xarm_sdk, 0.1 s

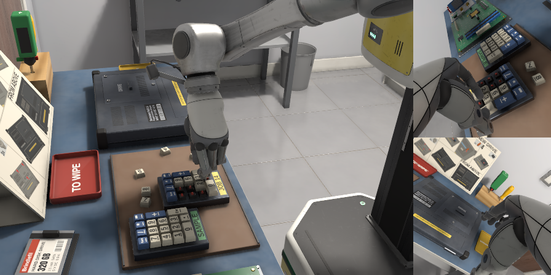R 562 -179 257, 0 0 -100, 100 0 0, 104, tips 9 -10 133, 25 112 135, 7 113 135, -11 113 131. L 666 265 49, 1 -13 -99, 6 -99 13, 7, tips 17 -33 123, 18 -68 124, 7 -46 77, -11 -43 69. Camera 826 956 569, -21 -82 -54, -97 23 2
right.set_servo_cartesian([562.4, -178.9, 257.0, -179.9, 0.0, 90.0])
right.set_gripper_position(850)
right.move_thumb(8.8, -9.9, 133.1)
right.move_index(24.9, 112.2, 134.9)
right.move_middle(6.5, 112.7, 135.3)
right.move_ring(-11.4, 113.1, 131.3)
left.set_servo_cartesian([666.4, 265.3, 48.8, 172.6, -0.2, 3.3])
left.set_gripper_position(61)
left.move_thumb(16.8, -33.5, 122.6)
left.move_index(18.1, -68.1, 123.6)
left.move_middle(6.7, -46.2, 77.5)
left.move_ring(-10.6, -43.3, 68.6)

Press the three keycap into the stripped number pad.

right.set_servo_cartesian([562.4, -178.7, 257.0, -179.8, 0.1, 90.0])
left.set_servo_cartesian([666.7, 265.5, 47.7, 172.6, 0.0, 3.3])
left.set_gripper_position(57)
left.move_thumb(16.7, -33.8, 122.6)
left.move_index(18.0, -67.7, 123.5)
left.move_middle(6.3, -47.2, 79.2)
left.move_ring(-10.6, -43.7, 70.3)
